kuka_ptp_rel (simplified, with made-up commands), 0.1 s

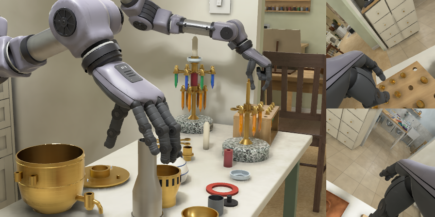R joints 25 25 86 26 -74 -2, 600 -440 270, 0 0 -100, 100 0 0, 96, tips 15 -12 123, 26 105 124, 5 106 125, -16 106 122, -40 102 103. L joints 0 52 80 50 -47 5, 465 626 190, 0 -1 -100, -98 -20 0, 13, tips 15 -27 125, 22 -66 125, 5 -44 74, -11 -40 66, -27 -38 59. Torso joints 706. Base. Camera 989 -1107 506, -45 86 -22, 88 47 1

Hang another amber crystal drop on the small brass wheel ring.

L: PTP_REL {A1 0.82, A2 -1.26, A3 -1.83, A4 -0.25, A5 0.65, A6 -1.60}
